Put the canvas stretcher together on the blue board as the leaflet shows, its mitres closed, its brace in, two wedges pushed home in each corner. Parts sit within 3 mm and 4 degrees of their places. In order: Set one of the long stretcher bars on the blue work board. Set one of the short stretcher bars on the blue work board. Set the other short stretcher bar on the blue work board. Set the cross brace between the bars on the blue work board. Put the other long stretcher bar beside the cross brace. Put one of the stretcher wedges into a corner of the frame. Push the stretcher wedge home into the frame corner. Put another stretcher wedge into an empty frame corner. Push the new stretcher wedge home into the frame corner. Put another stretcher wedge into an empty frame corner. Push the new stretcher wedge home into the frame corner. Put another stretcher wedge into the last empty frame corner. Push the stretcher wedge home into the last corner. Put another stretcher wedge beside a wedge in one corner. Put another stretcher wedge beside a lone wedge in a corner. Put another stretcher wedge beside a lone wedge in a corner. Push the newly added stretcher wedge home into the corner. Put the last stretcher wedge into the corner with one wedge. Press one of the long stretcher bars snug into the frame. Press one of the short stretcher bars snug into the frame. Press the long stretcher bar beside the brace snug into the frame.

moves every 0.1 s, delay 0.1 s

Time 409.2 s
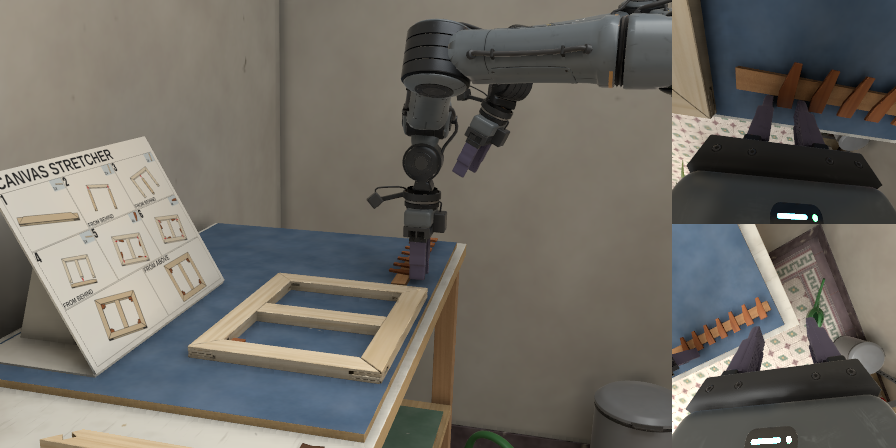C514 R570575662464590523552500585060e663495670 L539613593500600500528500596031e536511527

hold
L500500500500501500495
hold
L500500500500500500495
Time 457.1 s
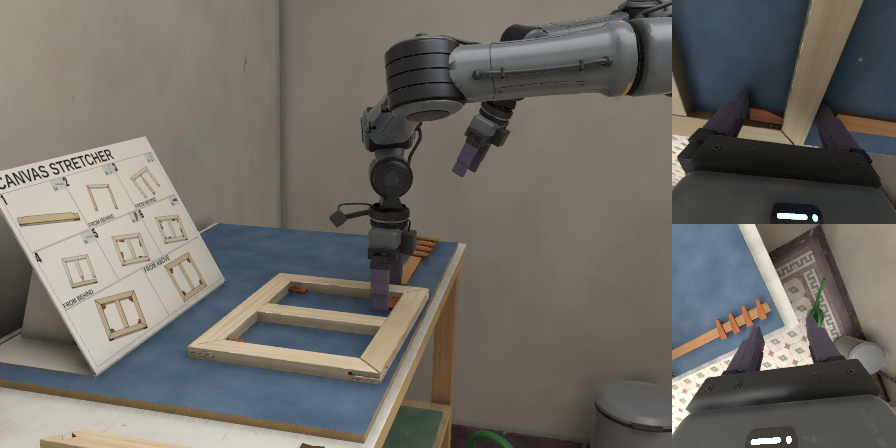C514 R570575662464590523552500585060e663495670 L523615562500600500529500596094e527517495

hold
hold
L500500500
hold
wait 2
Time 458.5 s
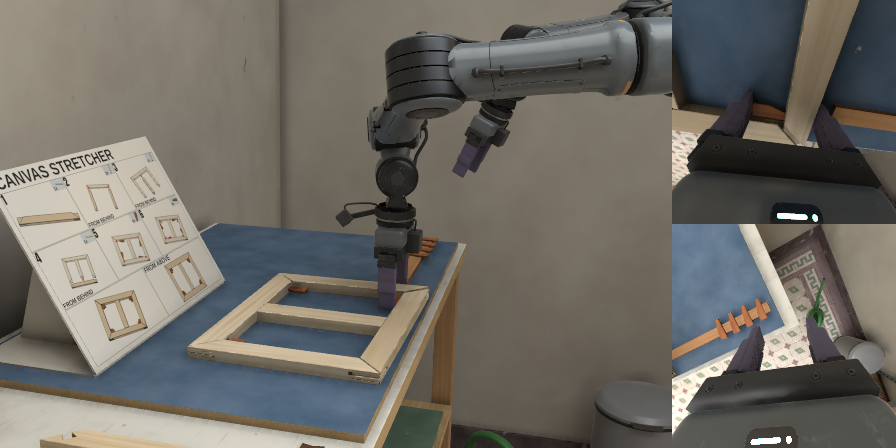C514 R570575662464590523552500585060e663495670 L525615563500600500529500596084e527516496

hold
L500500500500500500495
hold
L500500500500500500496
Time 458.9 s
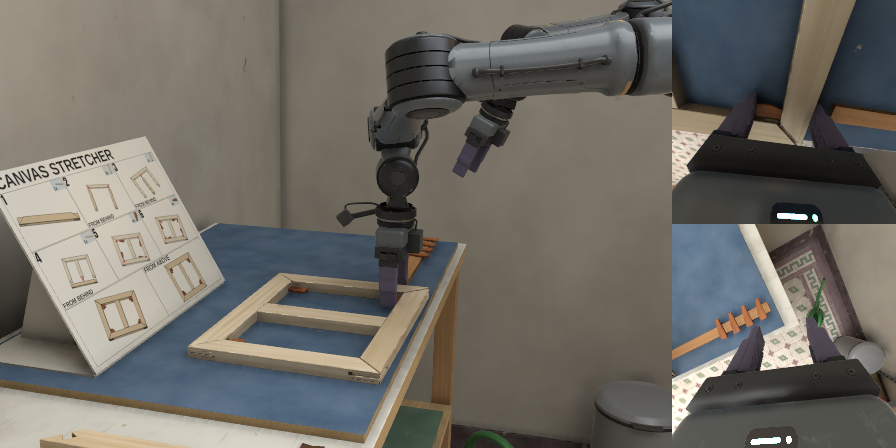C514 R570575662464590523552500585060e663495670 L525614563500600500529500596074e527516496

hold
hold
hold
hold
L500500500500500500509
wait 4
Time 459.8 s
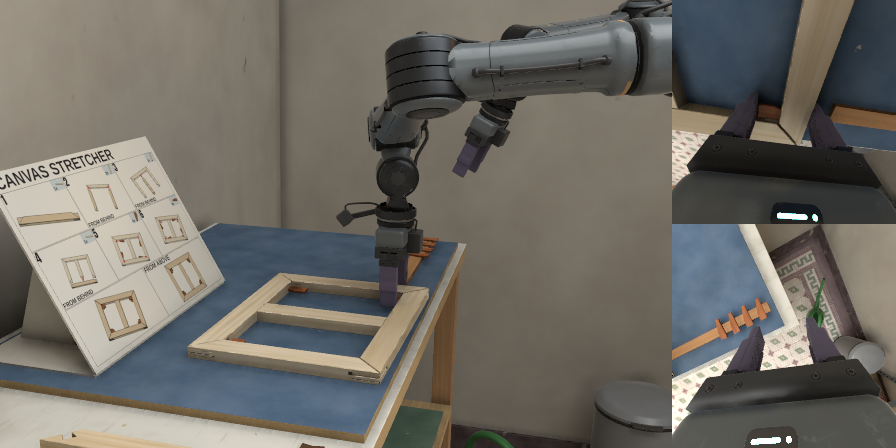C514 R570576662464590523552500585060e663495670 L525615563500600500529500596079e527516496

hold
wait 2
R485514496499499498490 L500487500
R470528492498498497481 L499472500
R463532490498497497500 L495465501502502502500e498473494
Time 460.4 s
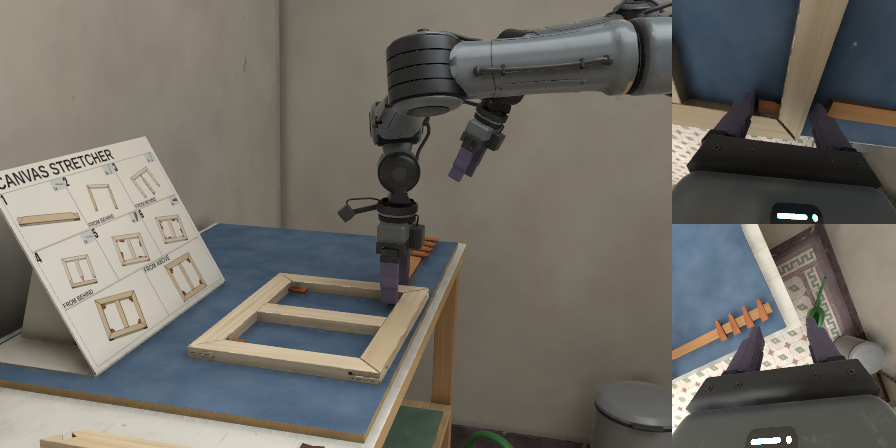C514 R564582660466592521551500586060e655498668 L525609563500600500529500596079e527513495

R465531491498497497474 L493464505503505504495e499471495
R470527493499498497500 L488463511505509507500e500474493
R476523494499498498500 L482462516508513511500
R483515495499499499500 L477461519509516514500
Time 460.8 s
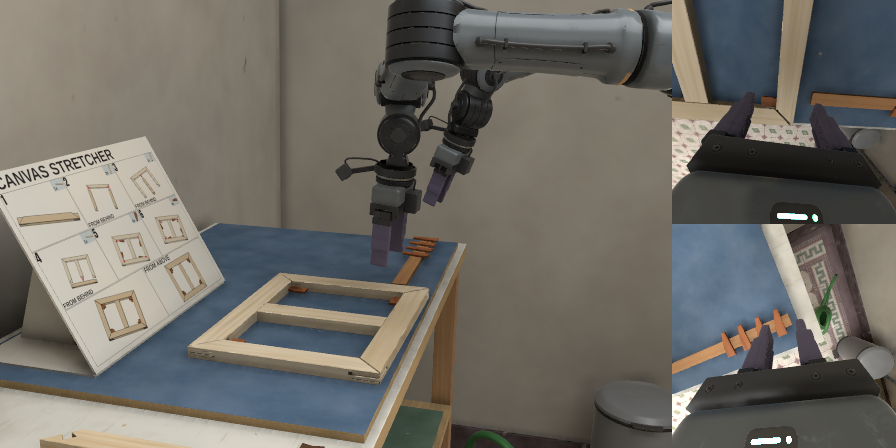C514 R552593657469593518548500588034e642503662 L521594567492599507539497592077e527504493

R490509497 L476462522509517516495
R495504500500499500500 L479467520508516515500
R499501500500499500497 L482473516506513513495
R500500500 L488482511504508509500
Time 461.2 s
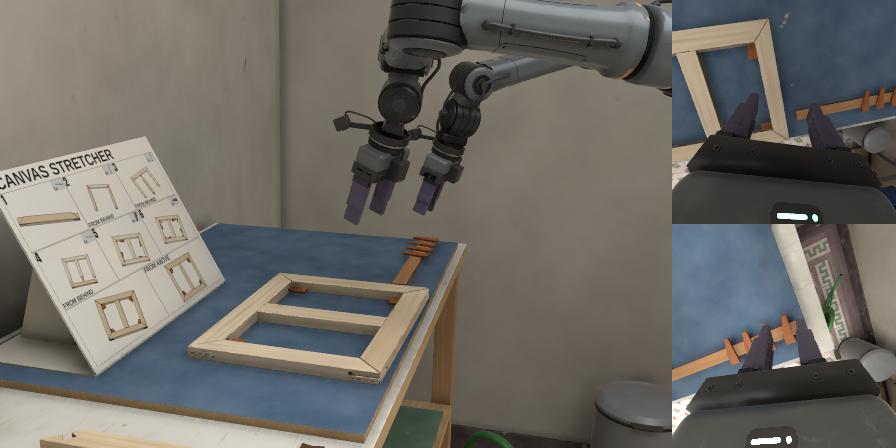C514 R548596656470594516547500588034e637506659 L510577576472593525563498578064e528496488

R500500501500501500497 L493489506502505506496
L496495503
R500500500500500500500
L500500500
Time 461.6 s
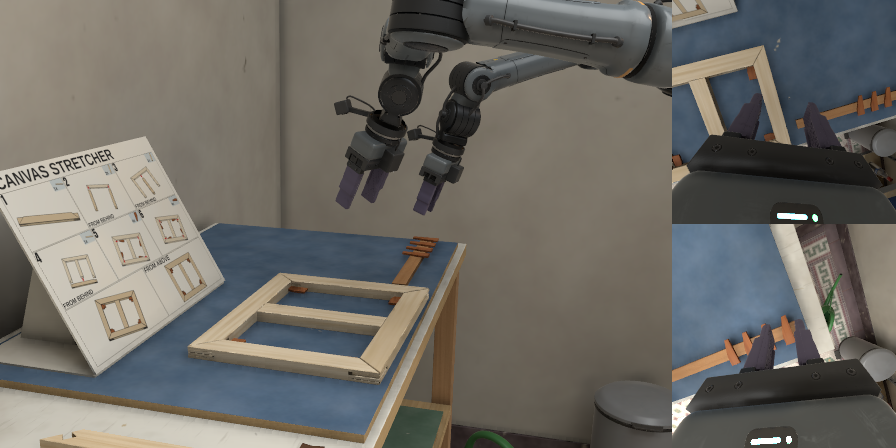C514 R548596656470594516548500588031e637506659 L508574578468591528566500575060e528495487

hold
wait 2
R500499500 B497499505
B490497519
B481495537
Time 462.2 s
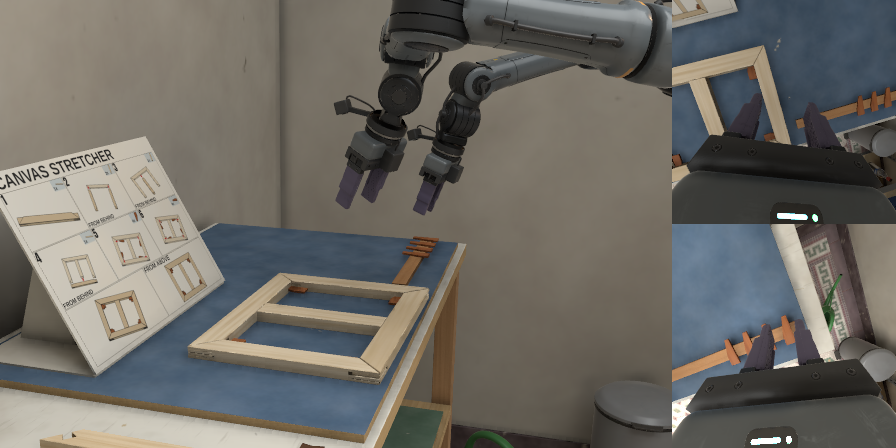C514 R547596656470594516547500588031e637506658 L508574577468591528566500575060e528495486

B474493550
B472492555
B474492551
B480494539
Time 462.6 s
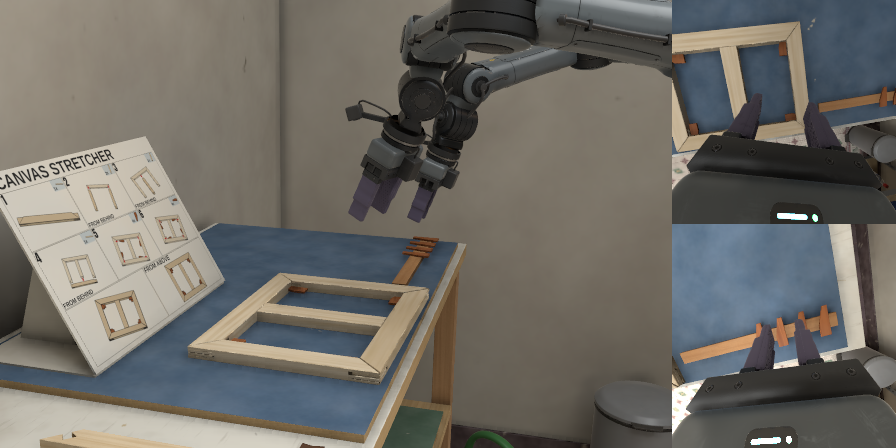C514 R541596633468594511533500595031e628506649 L515575549464591522553500585060e551495460

B489497521
hold
hold
hold
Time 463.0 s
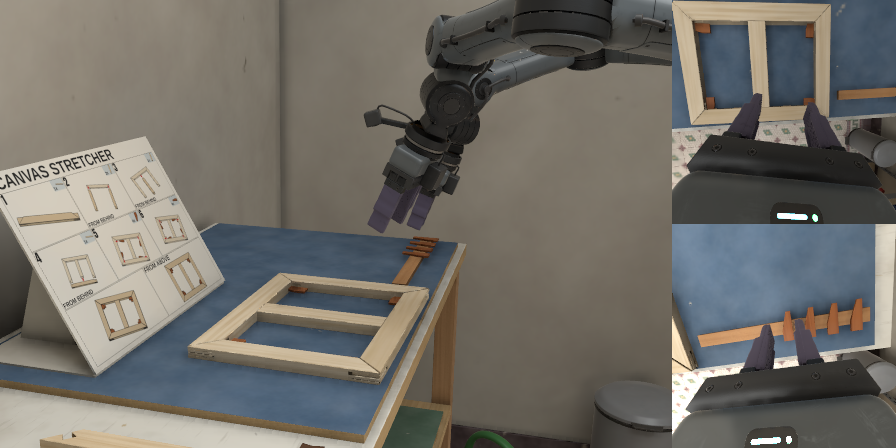C514 R540596624467594509527500596031e626506646 L519575539463591520548500588060e557495455

hold
hold
hold
R500502500
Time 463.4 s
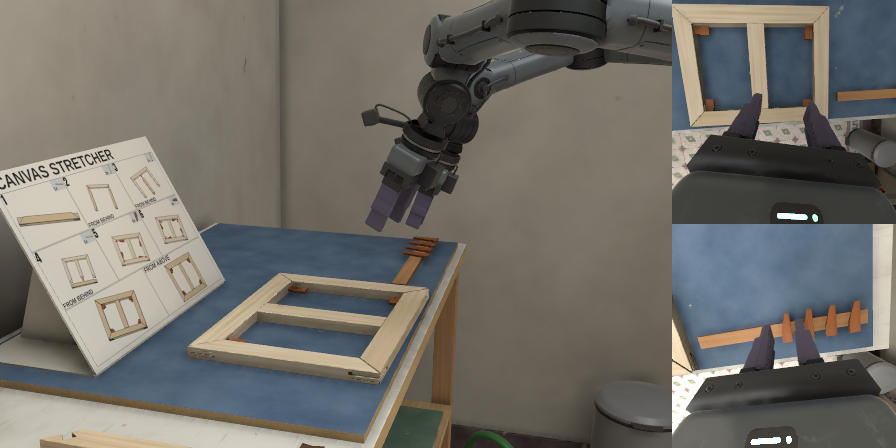C514 R540596625467594509527500596031e626506647 L518574540463591520548500588060e557495456

R501513499
R502525499
R502528499
R502526499
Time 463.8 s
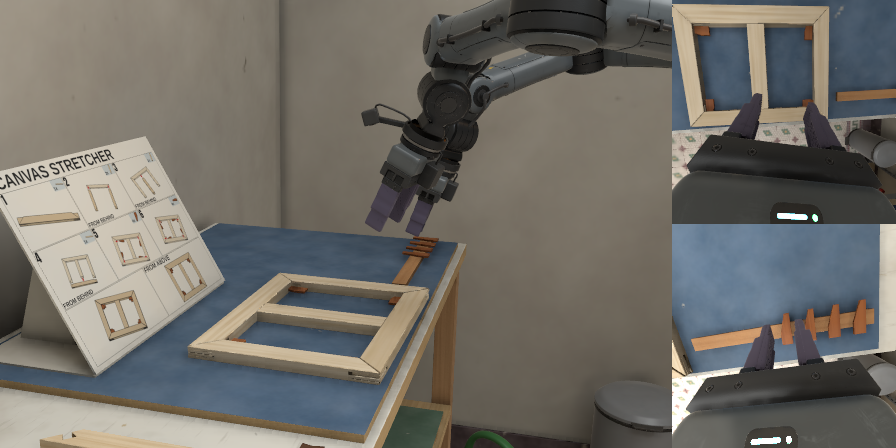C514 R540603625467594509528500596031e625511646 L518574540463591520548500588060e557495456

R501520500
R500513500
R500506500
R500502500500501500500
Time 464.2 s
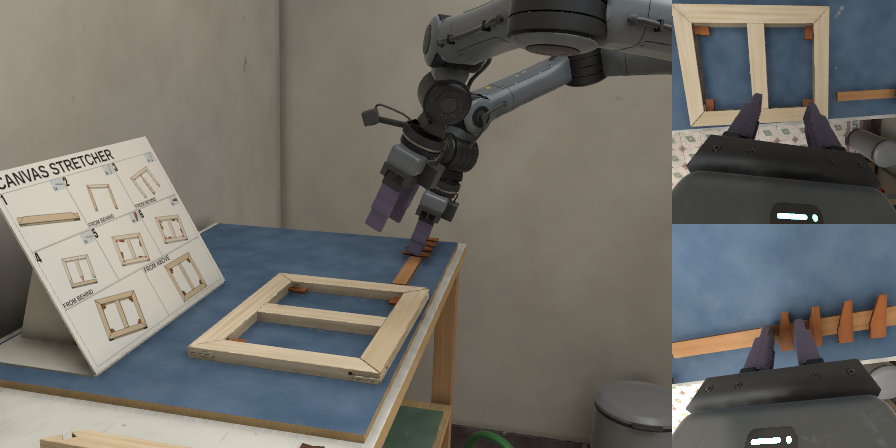C514 R540611625467594509527500596031e625514645 L518574540463591520548500588060e557495456

hold
R500500500500500500493
hold
hold
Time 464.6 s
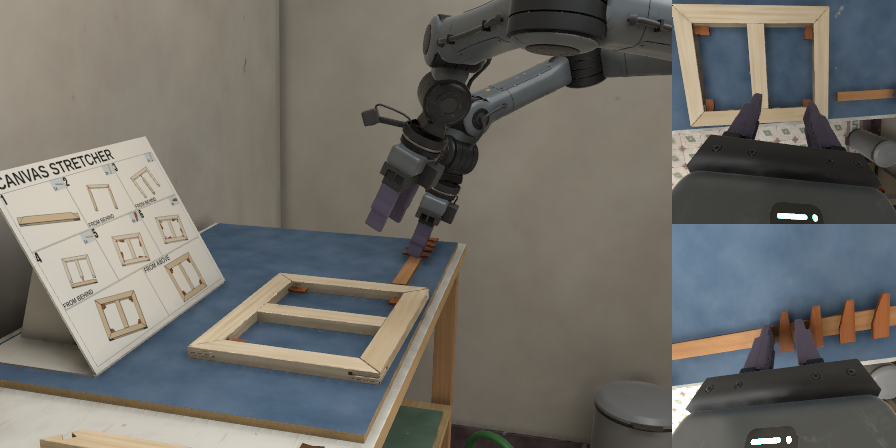C514 R540611625467594510528500596031e625515645 L518574540463591520548500588060e557495456

hold
R500499500500500500493
hold
R500500500500500500493
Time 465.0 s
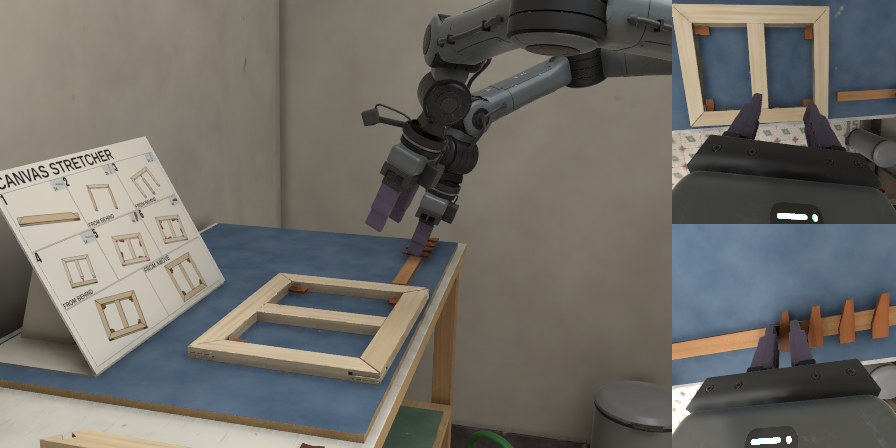C514 R541611625467594510528500596020e625515645 L518574540463591520548500588060e557495456

hold
hold
hold
R500486500 L503504514513501492496
R499471499499500501500 L505506528525502485500
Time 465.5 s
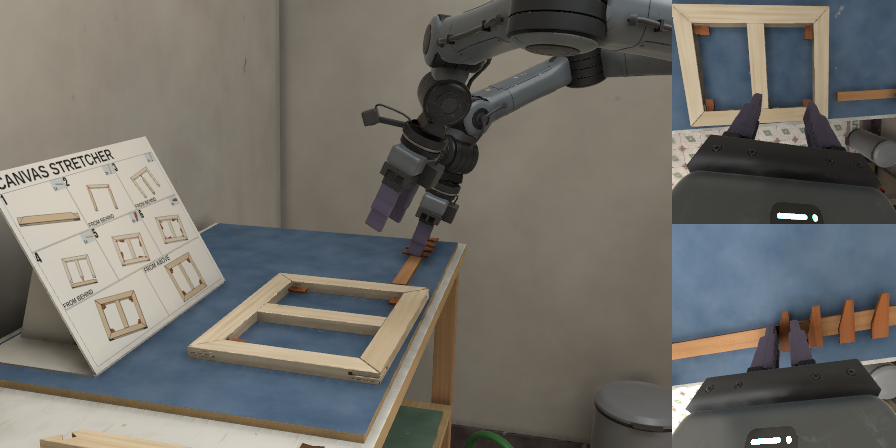C514 R541609625467594510528500596019e625513645 L519575543468591527549491587060e557497453

R497464495495500502500 L505505532529502482495
R494466490489500503500 L506504533530502482500
R489472483480501506500 L506503533531502482495
R485478476472501509500 L505502532531503481500
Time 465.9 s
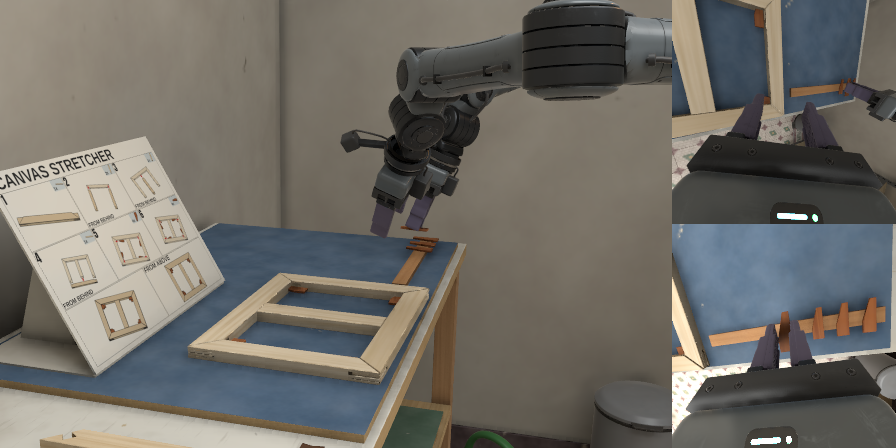C514 R537594620462592494528518594019e630509651 L521577557492576565541443571050e559510445

R484484474469500511500e520518518 L505501531530503481495e503534500
R484487475469500511500 L505501530530503481500e502535506
R484489475468500510500 L505500529530504481495
R484489475468499510500 L504500527529504482500
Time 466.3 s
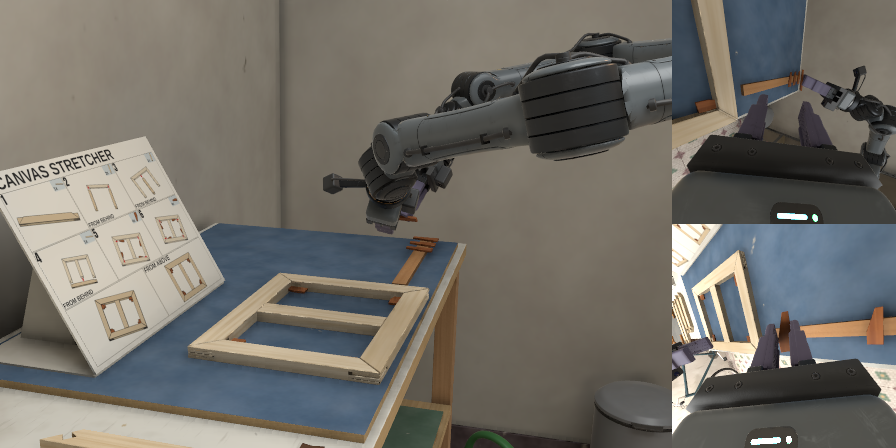C514 R531588610450577459524557579019e636515656 L523578568511545589525412541040e560521446

R484488476468499510500 L504499524526504483495
R485488477468499509500 L503500520522504485500
R485488477468498509500 L502500514516503490497
R486488477469497508500 L501500508510501494500
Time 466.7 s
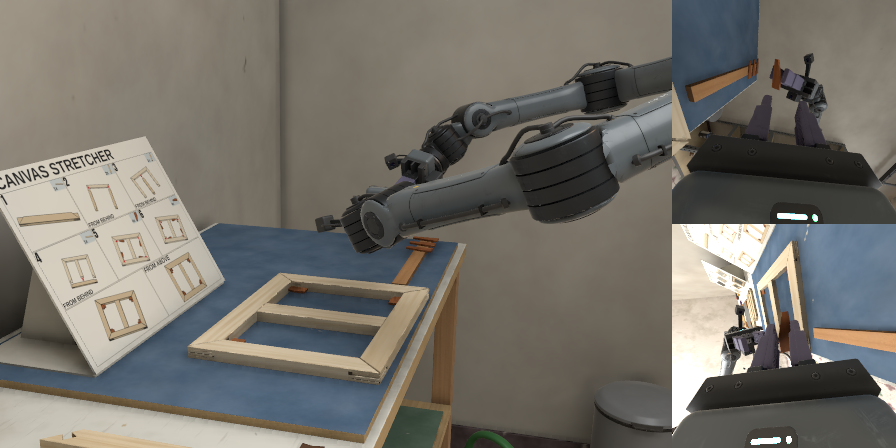C514 R525583600443542429512589543019e639530655 L524578578523507597504400507032e562539456

R487489480472497507500 L500499503505500497500
R490491484477498506500
R493494489484499504500
R496497494490499503500 L500501501
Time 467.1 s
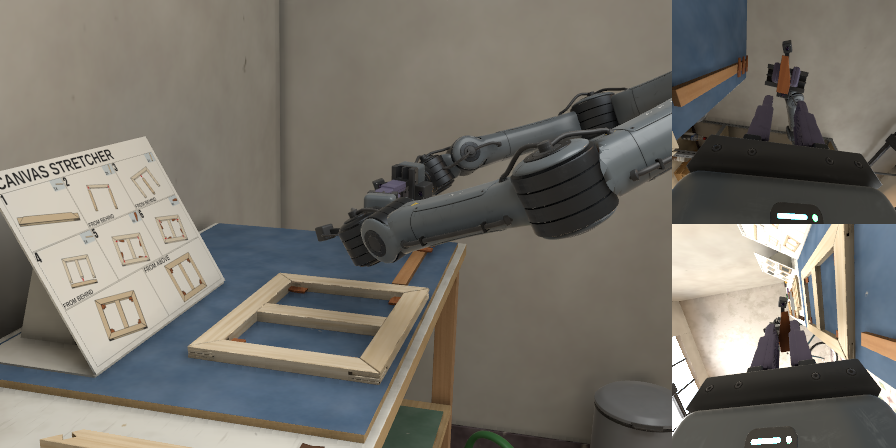C514 R520578592444507418502600507019e636544645 L525577579524500597500400500032e563544459

R498499498495500502500
hold
hold
R500500499
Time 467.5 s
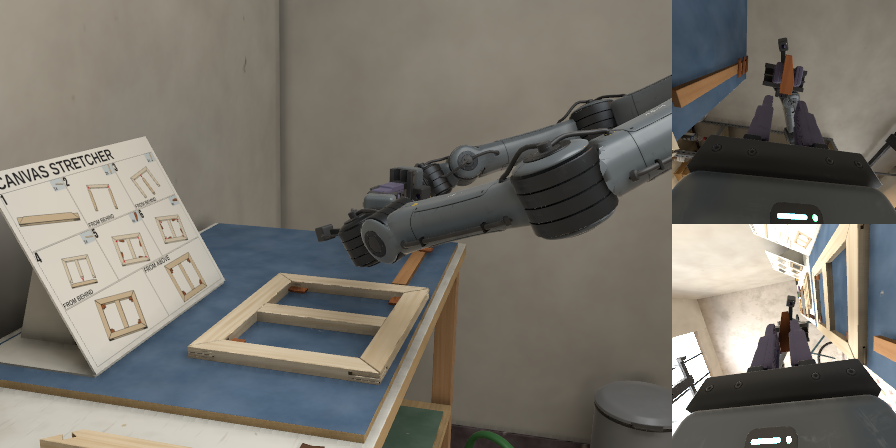C514 R519577591444500417500600500019e635548642 L525578580524500597500400500032e563545460

L500500501
L502500508
L504499516
L505499519
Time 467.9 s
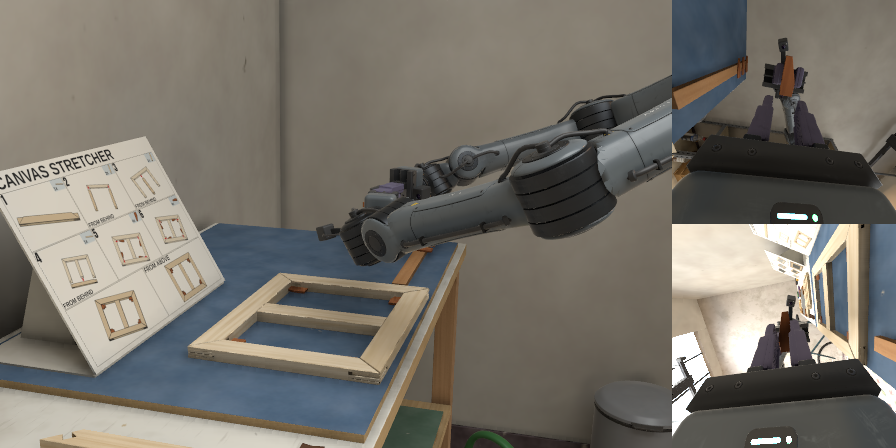C514 R519577591444500417500600500019e635548642 L525578582524500597500400500032e563545460

L504500517500501501500
L503500513
L502500509500500500500
L501500504
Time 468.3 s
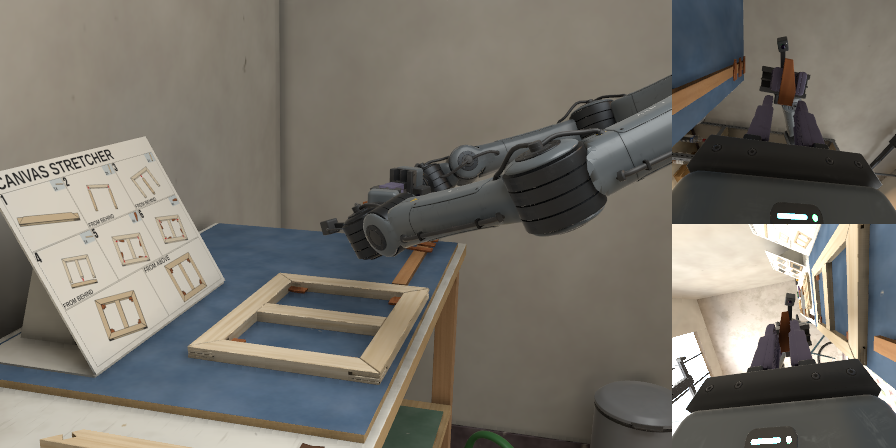C514 R519577591444500417500600500019e635548642 L527578589525500597501400500032e562546467

L500500501
L500500500500500500495
hold
hold
L500500500
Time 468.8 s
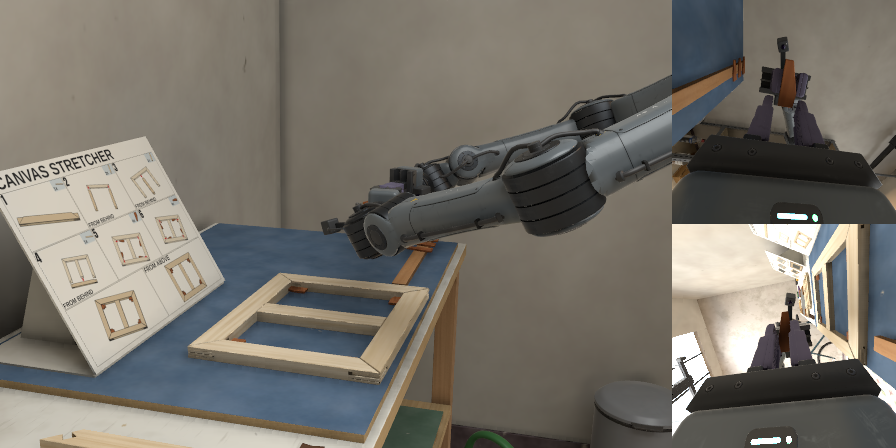C514 R519577591444500417500600500019e635548642 L527578589525500597501400500031e562546467

L500500500500500500495
hold
L500500500500500500495
hold
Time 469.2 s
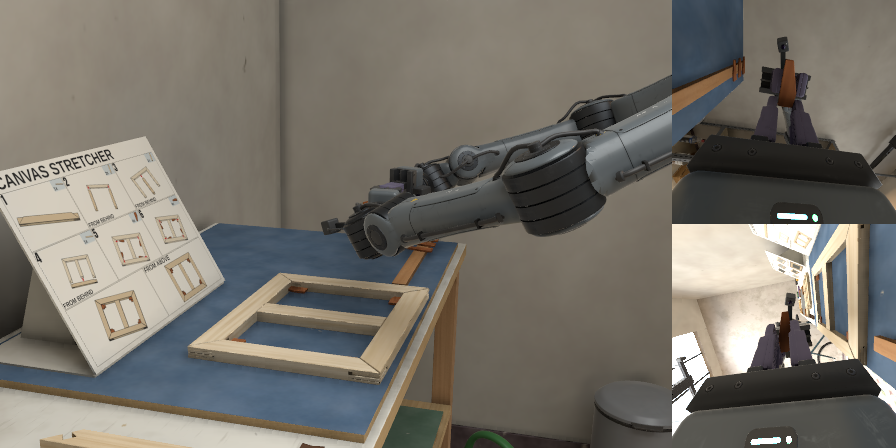C514 R519577591444500417500600500019e635548642 L527578589525500597501400500020e562546467

hold
L500500500500500500495
hold
hold
R500500500500500500513
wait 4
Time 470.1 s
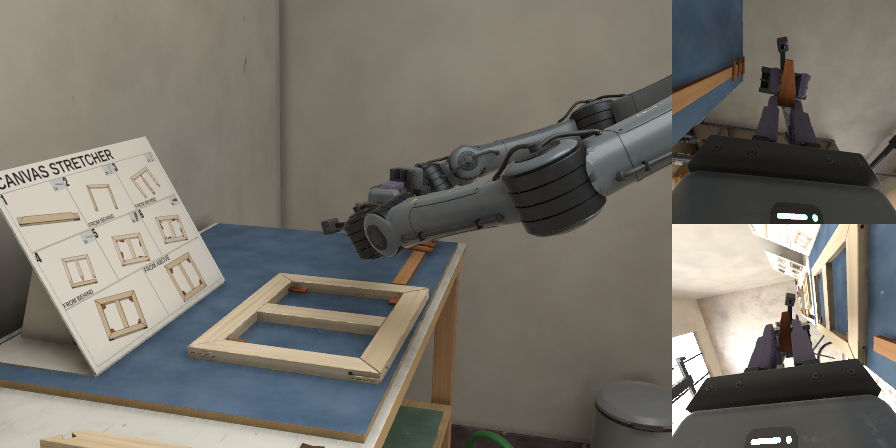C514 R519577591444500417500600500032e635548642 L527578589525500597501400500019e562546467

hold
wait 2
R511500515501500499500 L495501484497500497500
R521500529504500499500 L491503469494499492500
R527500535513502497500 L491506470488498484500
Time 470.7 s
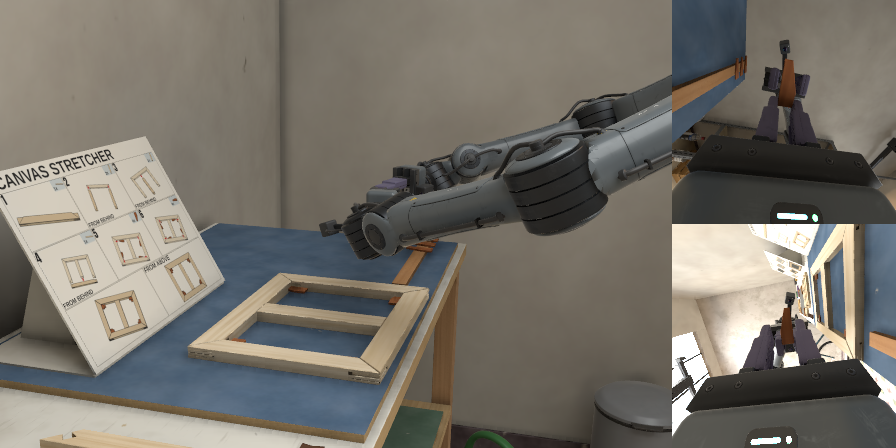C514 R523577597443503418501600503032e639546647 L525578583524503597495400504019e563544462

R529500532523504494500 L494509481482498477500
R528500531530504492500 L493509489479497475500
R526501527533504492500 L494510491478495475500
R525500525533504492500 L495510491479493475500
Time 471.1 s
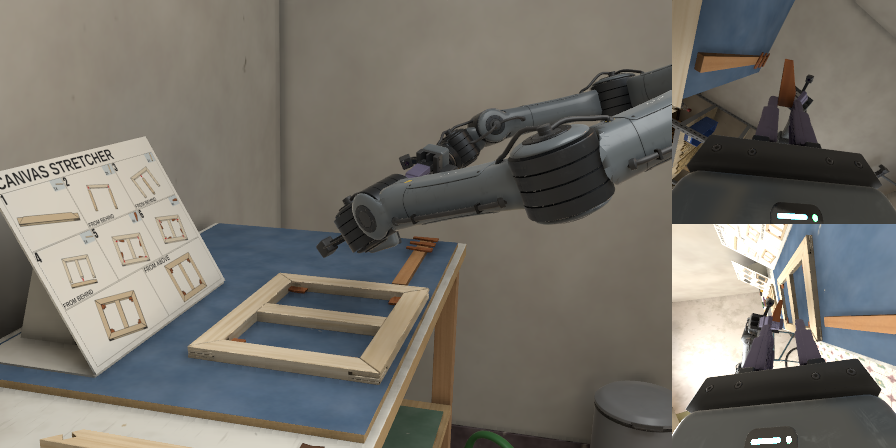C514 R535577610441541431512590543032e652530662 L522582576523523594459414531019e561539458

R527500525534503491500 L495510492479491475500
R527499526534503491500e505460509 L495510494479489476500
R526498527534502491500e499463504 L495508495479488477500
R527497527534502490500e495466500 L496509494479487477500e497492506
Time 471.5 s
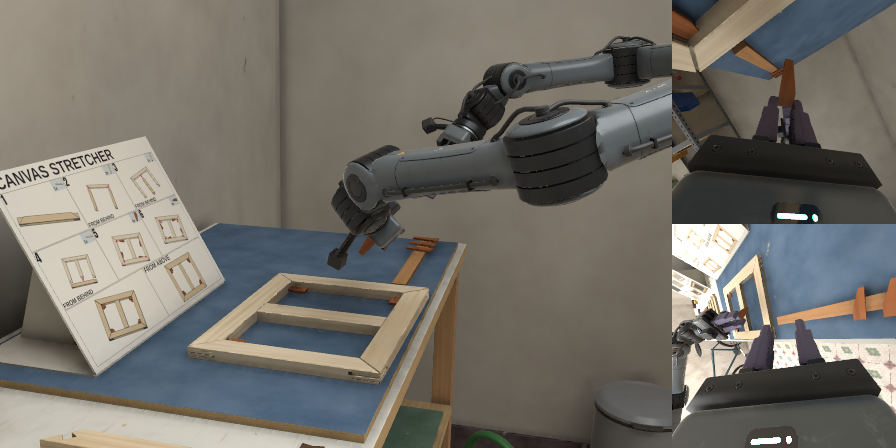C514 R546577620445573460523560576032e656517667 L520586573521541589430444543019e560535458

R527497527533502490500e490470496 L496510494480485478500e493492509
R524495525530502490500e486473493 L496510494480484479500
R520494521526502491500 L495508495480482480500
R514496515518502494500 L495508495481481480500
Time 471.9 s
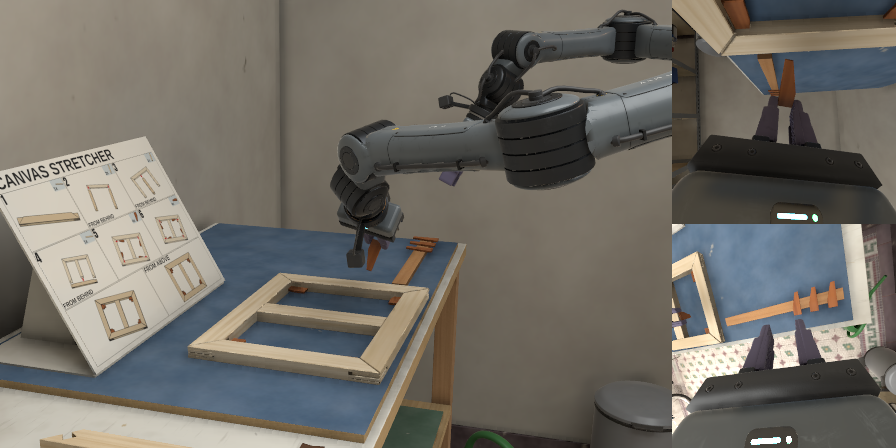C514 R557576632455589500531515594032e653504666 L518590571519560578408484535019e558532462

R508498508511501496500 L495509494481479481500
R503500503 L496509494481478483500
L495508493481477484500
R500500500 L495508494482476485500
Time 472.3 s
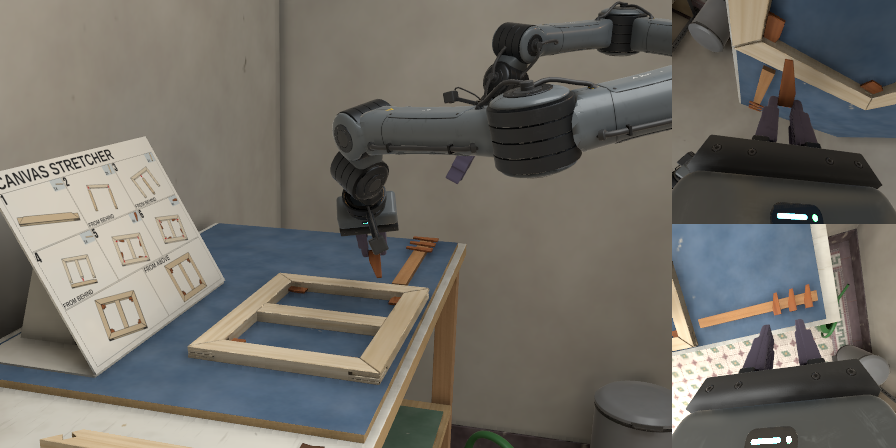C514 R560575635460591514533500595032e650500664 L516595568514578561402520497019e556529470

L496509494482476487500
L496509493482474488500
L495508493483473489500e499491522
L495507493483472491500e500490523
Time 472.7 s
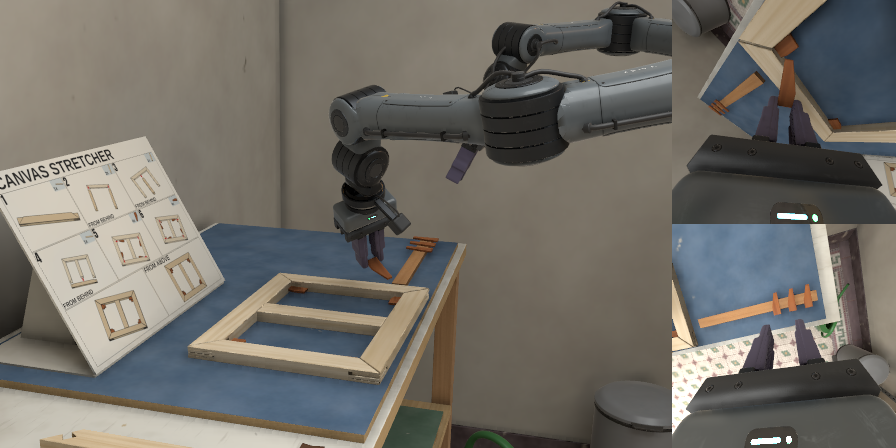C514 R561575635460591513533500595032e650500664 L514598565509590543417531454019e555526480

L495507494484472492500e500488524
R500501500501500500500 L496508494484471494500e500484525
R500500500 L495507493484470495500e502482527
L495507492485470497500e502484528
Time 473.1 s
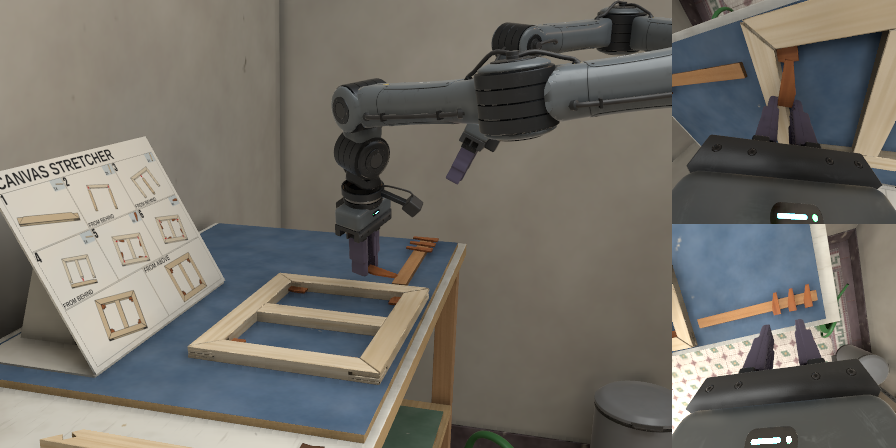C514 R560575635460591514533500595032e649499664 L512602562504597523450522416019e555520491

L495507493486471498500e506485529
L496505494487473500500e507488530
L496504495489477501500e509494527
L498503496493483501500e506501518
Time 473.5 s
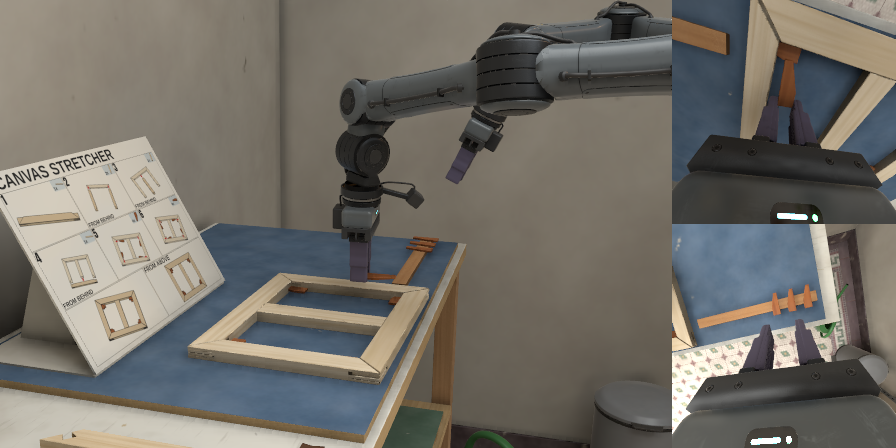C514 R560575635460591514533500595032e649499664 L510604559499600505488505401019e558515503

L499502497495490501500e505502513
L499502498498495501500
hold
L500500500500500500500
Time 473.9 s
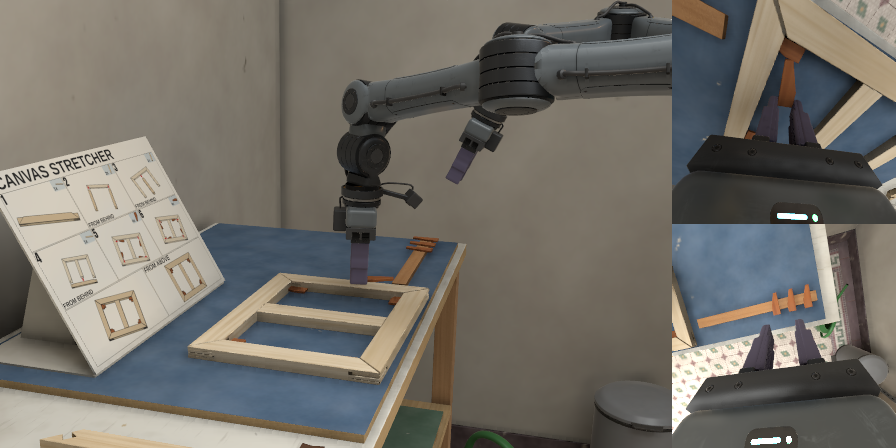C514 R560575635460591514533500595032e649499664 L510605558498600501498501400019e559516506

hold
hold
L504508501
L508515502
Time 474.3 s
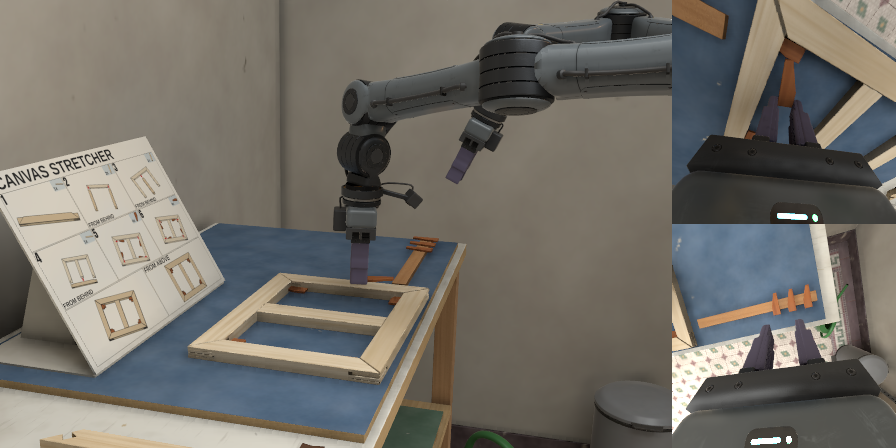C514 R560575635460591514533500595032e649499664 L510605558498600500497500400019e559516506

L508516502
L506513501
L503510501
L501506501
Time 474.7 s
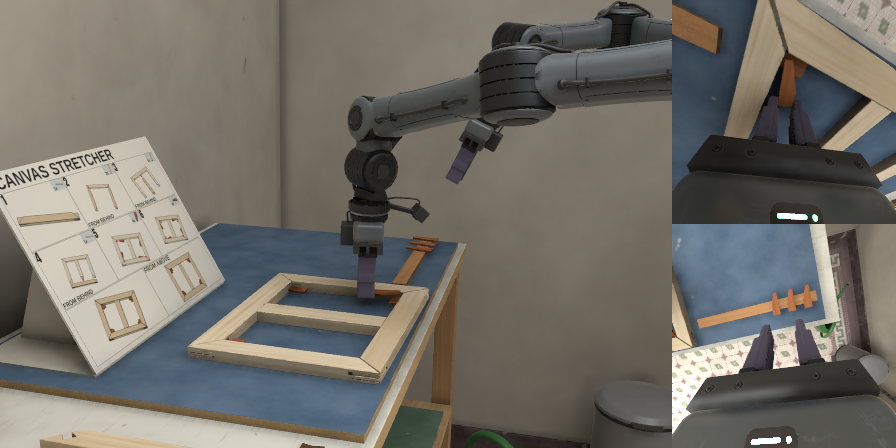C514 R560575635460591514533500595032e649499664 L513612559498600500497500400019e559520506

L501503501
hold
hold
hold
L502500499499500499500
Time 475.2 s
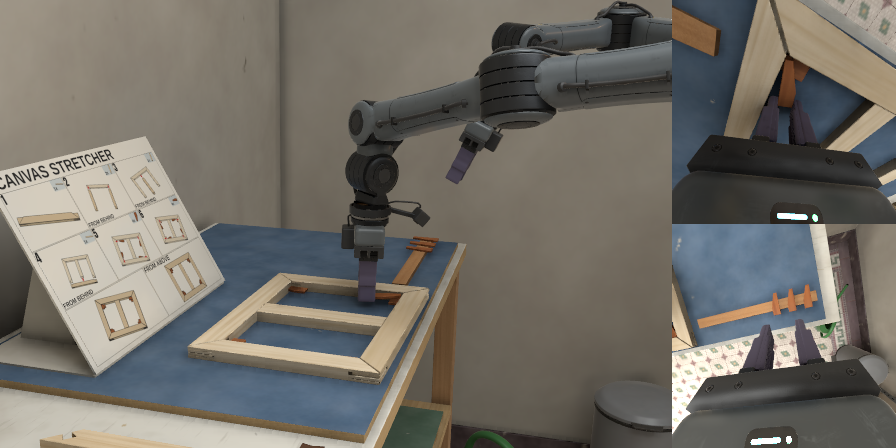C514 R560575635460591514533500595032e649499664 L513613559498600500497500400019e559520506

L503500498
L503501499
hold
hold
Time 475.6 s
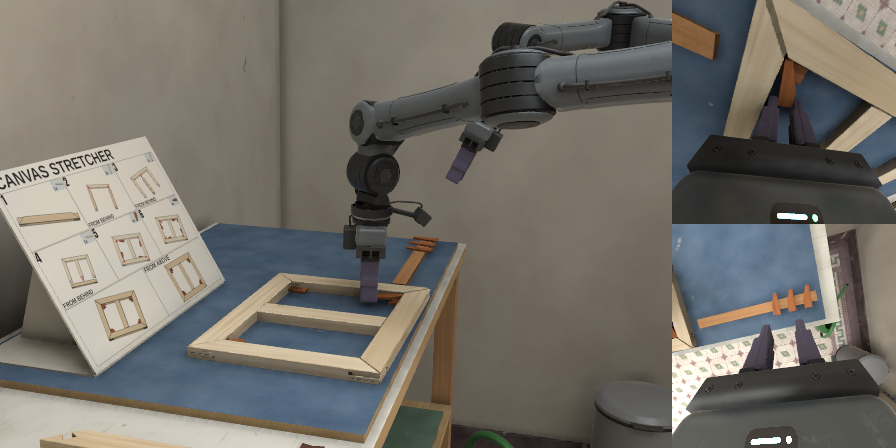C514 R560575635460591514533500595032e649499664 L514613559498600500497500400019e559520506

L502500500
hold
L502501499
hold
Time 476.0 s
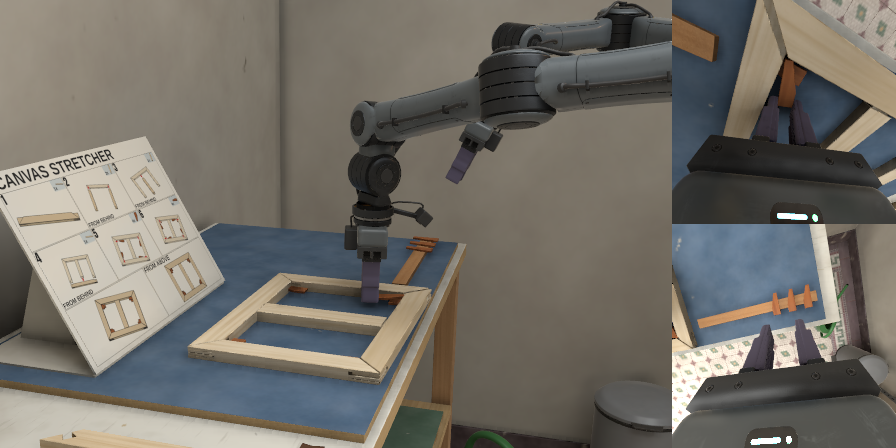C514 R560575635460591514533500595032e649499664 L515613558498600500497499400019e559520505

L501501500
L501500500
L501500500
L501501499
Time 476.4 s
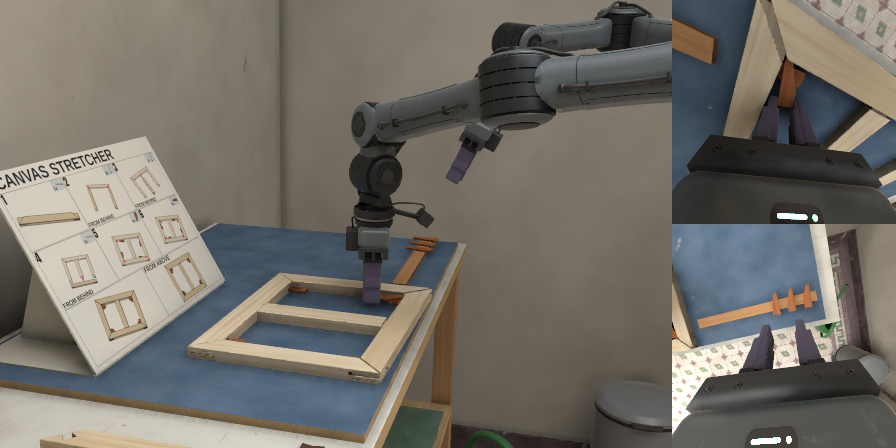C514 R560575635460591514533500595032e649499664 L515613558499600500497499400019e559520504

hold
L501501500
L502501500
L503501499
